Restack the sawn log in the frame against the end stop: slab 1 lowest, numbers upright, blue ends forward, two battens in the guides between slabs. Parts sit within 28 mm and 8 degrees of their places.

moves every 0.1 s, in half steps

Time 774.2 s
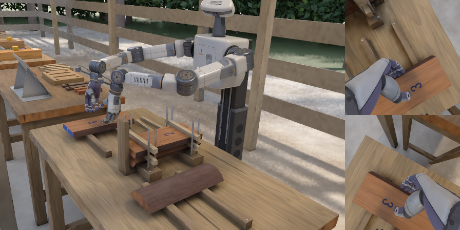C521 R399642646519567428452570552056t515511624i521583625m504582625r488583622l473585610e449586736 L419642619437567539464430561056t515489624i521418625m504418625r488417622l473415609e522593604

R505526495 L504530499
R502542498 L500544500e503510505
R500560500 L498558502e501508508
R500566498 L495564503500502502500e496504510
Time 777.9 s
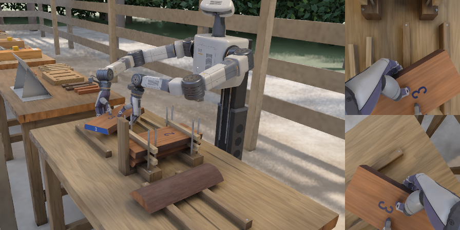C521 R423651640553565446433572521038t516524624i521582625m503573626r488572621l473581609e450591736 L445651630424565504440428535038t516476624i521419625m504428626r487429621l472421609e530595592

R563496490503460505500 L572496530499460496500
R565496489501460504500 L570496530499460494500
R565496489501460504500 L570496532499460494500e498522514
R567496489501460504500t499528491l500497500 L568496532499460494500
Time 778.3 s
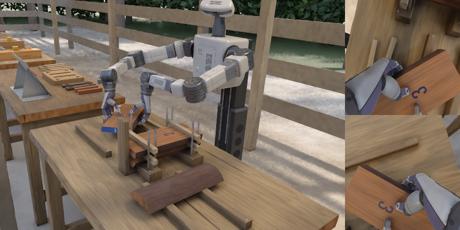C521 R435651639566565462431572502038t516524624i521582625m503573626r488572621l473581609e450592735 L459651636426565483433428517038t516476624i521419625m504428626r487429621l472421609e531599592

R569494489501460506500 L566496531499460496500
R569494489501460506500 L566496531499460496500e489504518
R571496490501460506500 L563496533501460494500e484484513
R573496490499460506500 L561496533501460494500e478468512
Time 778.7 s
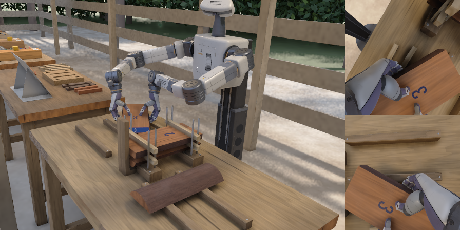C521 R448651638574565482432572483038t516524624i521582625m503573626r488572621l473580609e451593732 L472651641433565464431428498038t516476624i521419625m504428626r487429621l472421609e530600595

R574496492499460506500 L561496533501460494500t497471490e475464514
R574496492499462506500 L557496532501460494500e475464516
R574496492499460506500 L555498532501460494500e477468518
R570498492499460506500 L550500529503460494500e481476519
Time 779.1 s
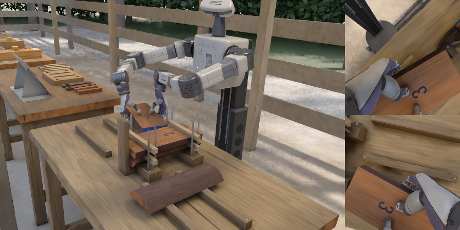C521 R463651637576565502440572465038t515524624i521582625m503573626r488572621l473580609e451593728 L484651647446565447434428480038t516476624i521419625m504428626r487429621l472421609e525594598

R562500492499464506500 L542500525503464494500e485484518
R550502492497470506500 L531502519503470494500
R533502495497478506500 L520502514503480494500
R516500499 L509500508
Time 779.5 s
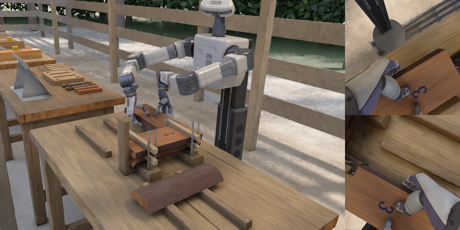C521 R472652636574565518448572453038t515524624i521582625m503573626r488572621l473580609e452594722 L492652650458565437439428467038t516476624i521419625m503428626r487429621l472421609e523593601

L502498502503496494500
Lt496472490m501511496l501503500
hold
R502498500 L502500500
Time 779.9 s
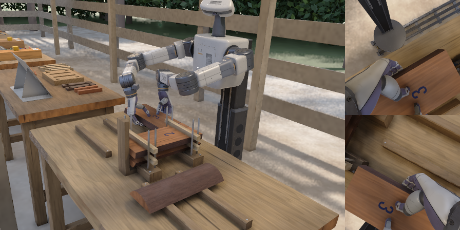C521 R473652636574565520449572453038t515524624i521582625m503573626r488572621l473580609e452594722 L492652651459565436440428466038t516476624i521419625m504428626r487429621l472421609e523593602

R500510500495502505500 L506512503503502496500
R498522500493504507500 L509526506501504496500
R496528499 L507532505
R496524499t499522494i500487499m501491497r500497500 L505528505503502496500t496478493i500513498m501508497r501503500
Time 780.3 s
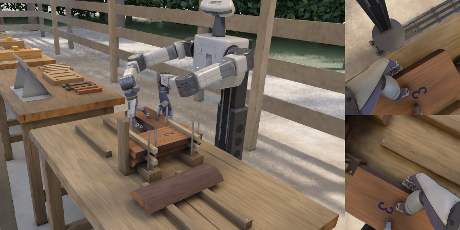C521 R473656636574565518448571453038t515523624i521581625m503572626r488571621l472580609e453596723 L493657651458563435440427468038t516477624i521420625m504429626r487429621l472422609e523595603

R494520497t500508498i500496500m500497499r500499500l500499500 L505522505t498492499i500504500m500503499r500501500l500501500
R495516495t500499500i500501500m500501500r500501500l500501500 L507518505t500501500i500499500m500499500r500499500l500499500
R493508493t500497500i500504500m500504500r500504500l500503500 L509508508t500503500i500496500m500496500r500496500l500497500
R489498492t500495500i500505500m500505500r500505500l500506500 L510500510t500504500i500495500m500495500r500494500l500495500
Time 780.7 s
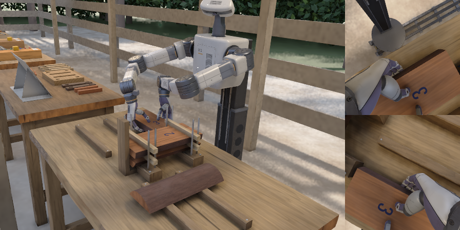C521 R472660636573566517447570452042t515522624i521583625m503575626r487574622l472581609e453598723 L493661652458564436439428467042t516479624i521418625m504426626r487428622l472421609e524597603

R485492491t500489500i500507500m501507499r500508500l500504500 L516494511t500510500i500492500m500491499r500490500l501495500
R482488489t500491500i500504500m501506499r500508499l500501500 L520490514t500508500i500496500m500492499l500497500
R478476486t500495500i500498500l500498500 L520478514t500505500i500501500m500496499r500496500
R482468487i500493500m500501499r500501500 L518468511i500507500r500499500
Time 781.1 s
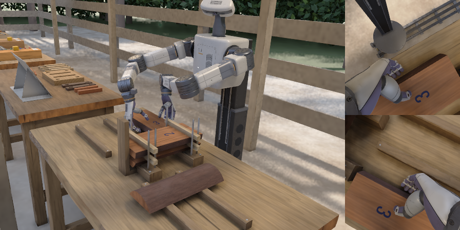C521 R469658633572567516446569452058t515513624i521588626m504583625r487583621l473584609e453597720 L497658654459565436438429467057t515487624i521412625m504417625r487419622l472416609e523597604

R487476492i500493500m500498500 L511474506i500507500m500502500
R496490497r500498501
Ri500498500r500499500
hold
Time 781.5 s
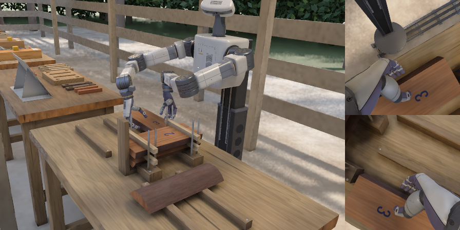C521 R467654632572568516446569452054t515513624i521581626m504581625r487582622l472583609e453595720 L498655655459565436438429467053t515487624i521419625m504419625r487419622l472416609e523596604

L500500500
R500488502500502500500 L500486500500502500500e494480499
R497464508502506498500 L498462498502506500500e489450492
R493446515502514498500 L497444491502516498500e493438481
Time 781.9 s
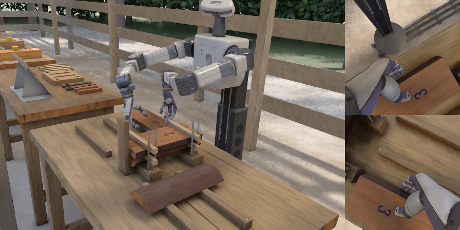C521 R467651633572567515446569453053t515513624i521581626m504581625r487582621l472583609e452594720 L498652655458565437438429467053t515487624i521419625m504419625r487419622l472416609e522592603

R488440524504526501500 L499438482504528499500
R486450532504540501500 L501448470504542499500
R485470538502552500500e488478569 L505470460502554500500
R491488543502560498500e492482574 L504486454502564502500
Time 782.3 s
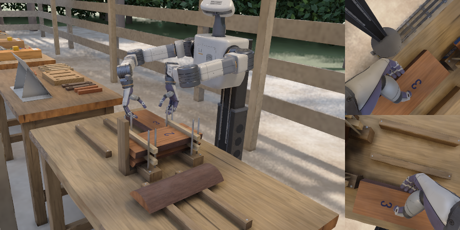C521 R464642638574567497435570470053t515513624i521581626m504581625r487582621l472583609e450589731 L498642650443567453431430484053t515487624i521419625m504419625r487419622l472416609e525582595

R494492548502566498500e497490579 L500492451502570500500
R498492548504570499500e501494577 L494492450502572500500
R504494547504570499500e504496572 L490494452502572500500
R511494544504570499500e506494562 L483494455502572500500e573486429
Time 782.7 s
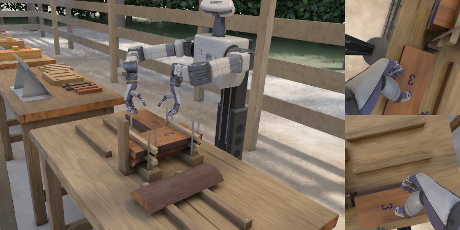C521 R463640647565567465429570504053t515513624i521581626m504581625r487582621l472583609e450587746 L496641642427567487432429518053t515487624i521419625m504419625r487419622l472416609e536576581

R515496543502570498500e507496554 L477494456502574498500
R519496542502570498500e507496544 L474496459502574498500
R522498540503570496500 L470496462502574498500
R526498537503570496500 L465498468500574498500
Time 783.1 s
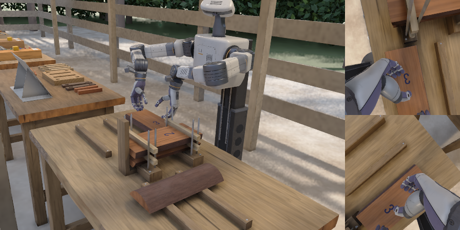C521 R466639654541568439440571538053t515513624i521581626m504581625r487582621l472583609e451586756 L491640635431568526448429548053t515487624i521419625m504419625r487419622l472416609e552573569

R529498531503570496500 L460498471500574498500
R534500528503570496500 L458500475500574498500
R536502524501570496500 L457500480502574498500
R541502521501570496500 L456502486500574498500
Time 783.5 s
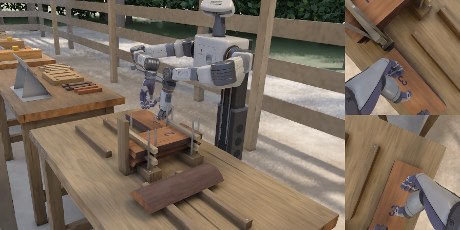C521 R472639660510568427467571562053t515513624i521581626m504581625r487582621l472583609e452588755 L484640631454568557477429566053t515487624i521419625m504419625r487419622l472416609e558571566

R542504517501570496500 L455504492500574498500
R543504511500570498500 L452504498500574498500e467502515
R545506508501572496500 L451504502500574498500e456504523
R548506502499572496500 L452506508498574498500
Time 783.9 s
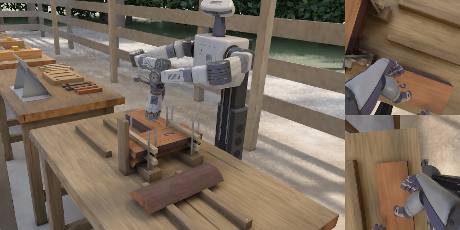C521 R479640663476568431501571570053t515513624i521581626m504581625r487582621l472583609e451594745 L476640631489568573511428569053t515487624i521419625m504419625r487419622l472416609e552572569

R549508498499572496500e505520414 L453508514498576498500
R546508492498568498500e502490407 L456508519498572500500
R541510487498564498500e500464407 L461508524498568500500
R537510484498558498500e500462417 L469510525498560500500
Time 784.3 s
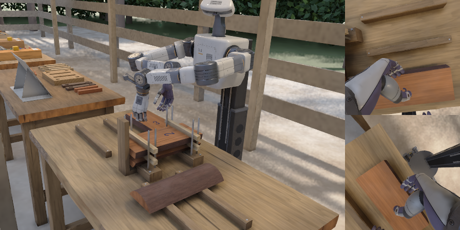C521 R488642662448568449534572561053t515513624i521581626m504581625r487582621l472583609e452594727 L468642634526568568542428556053t515487624i521419625m504419625r487419622l472416609e540575578

R529510483498548498500e506470430 L476510524498550500500
R521510485500540498500e507484448 L482510521498540500500
R516510487498534498500e510500463 L486510520498534500500
R512508490498524498500 L491508515498526500500
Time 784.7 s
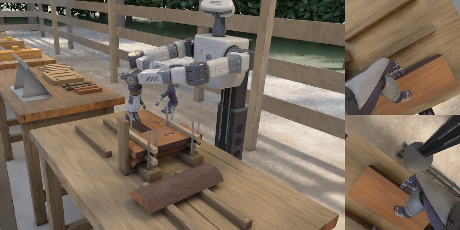C521 R492644660435569466552572547053t515513624i521581626m504581625r487582621l472583609e453591715 L465644638546569556557428541053t515487624i521419625m504419625r487419622l472416609e531577586

L497504508
hold
R500498498500500500500
hold
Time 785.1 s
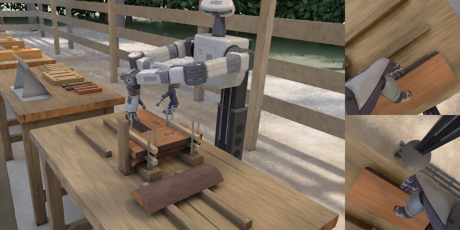C521 R493644659434569469554571544053t515513624i521581626m504581625r487582621l472583609e453591714 L465644639549569553559429538053t515487624i521419625m504419625r487419622l472416609e530578587

R500502500 L500502500
R500520500 L500520500
R498540500500498500500 L500540500
R498560500 L502560500500498500500
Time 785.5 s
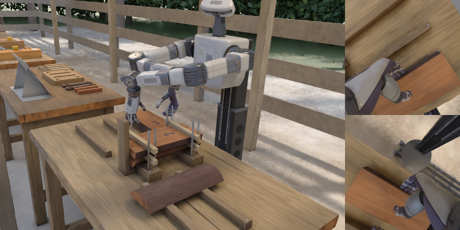C521 R493648659434569469554571544053t515513624i521581626m504581625r487582621l472583609e454593714 L465648639549569553559429538053t515487624i521419625m504419625r487419622l472416609e530580588

R496566499500498500500 L502566500
R492560497 L508558503500498500500
R487542492 L513542508
R482522487 L520524514
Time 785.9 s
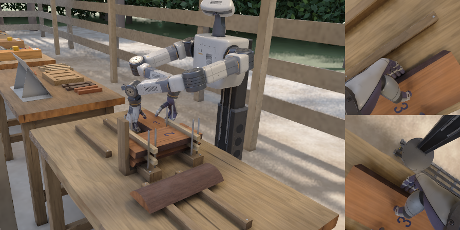C521 R491660658435569469554571545053t515513624i521581626m504581625r487582621l472583609e455599715 L466660640549569554558429539053t515487624i521419625m504419625r487419622l472416609e530586589

R480508484 L522508516
R486500489 L514500511
hold
hold
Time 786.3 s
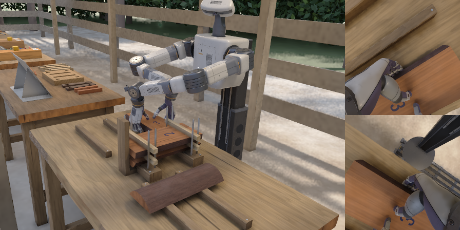C521 R488661656435569469554571545054t515513624i521583626m504581625r487582621l472584609e455599716 L469661642548569554559429539054t515487624i521418625m504419625r487419622l472416609e531586588

Rt500506500i501500500m500494500r500494500l500498500 Lt500494500i501500500m500506500r500506500l501506500
Rt500512500i501500500m500488500r500488500 Lt500488500m500512500r500512500l501512500
Rt500512500i500500499m500488500r500488500 Lm500512500r500512500l500503500
Rt500510500i499500500m500498500r500501500 Lt500490500m500505500r500509500l500498500
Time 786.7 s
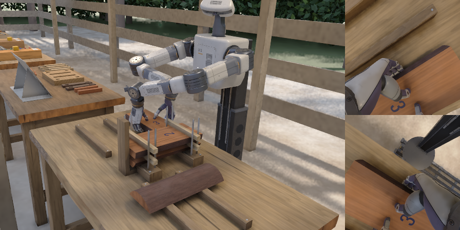C521 R488661656435569469554571545043t515520625i521583625m504573626r487574622l472584609e455599716 L469661642549569554559429538043t515481625i522418625m504428626r487427622l472420609e531586588

Rt500503499i499496500m500499499r500498499l500497501 Lt500491498i499506500m500500499r500501499l500502500
Rt501516496i500489499m500495497r501496499l500496501 L502496500500498500500t501479495i499513499m501504498r501500499
Rt502526492i500483498m500490497 L500498500t503470490i499518498m501508497r501502499
Rt503529491i500483498m500489497r501495499 Li500516498m501509497r501506499l501505500
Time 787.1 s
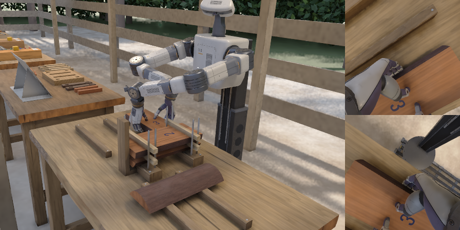C521 R488661656434568468553572545039t515523624i521580625m504574625r488575622l472584609e455599716 L469661642549568555558428538039t516477624i521421625m504427626r487425622l472419609e532587587

Rt503530491i500483498m501488497r500495499 Lt502470490i500518497m500512496
Rr500494499
Li499518497r500506498l500506501
Rt502529490
hold
